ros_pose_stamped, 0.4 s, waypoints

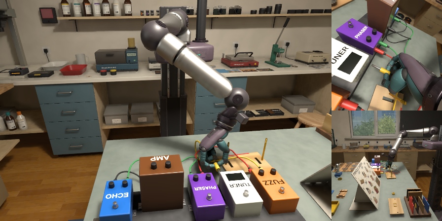R 585 59 33, 27 20 -94, 0 -98 -21, 0, tips 19 35 106, 19 57 108, 7 45 63, -10 43 56, -22 42 51. Base. Camera 1133 -158 499, -91 8 -41, 10 100 -1
pose: {position: {x: 0.5850, y: 0.0587, z: 0.0332}, orientation: {x: -0.986, y: 0.014, z: -0.134, w: 0.103}}
gripper: {position: 0.0005}
thumb: {thumb_x: 0.0185, thumb_y: 0.0354, thumb_z: 0.1056}
index: {index_x: 0.0188, index_y: 0.0569, index_z: 0.1076}
middle: {middle_x: 0.0067, middle_y: 0.0448, middle_z: 0.0630}
ring: {ring_x: -0.0100, ring_y: 0.0428, ring_z: 0.0559}
little: {little_x: -0.0219, little_y: 0.0419, little_z: 0.0508}
base: {forward: 0.0000, left: 0.0000, turn_left: 0.000}

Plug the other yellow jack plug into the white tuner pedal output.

pose: {position: {x: 0.5892, y: 0.0603, z: 0.0332}, orientation: {x: -0.986, y: -0.004, z: -0.130, w: 0.107}}
gripper: {position: 0.0000}
thumb: {thumb_x: 0.0218, thumb_y: 0.0590, thumb_z: 0.0897}
index: {index_x: 0.0236, index_y: 0.0340, index_z: 0.0904}
middle: {middle_x: 0.0067, middle_y: 0.0449, middle_z: 0.0630}
ring: {ring_x: -0.0101, ring_y: 0.0430, ring_z: 0.0558}
little: {little_x: -0.0216, little_y: 0.0419, little_z: 0.0507}
base: {forward: 0.0006, left: 0.0000, turn_left: 0.001}
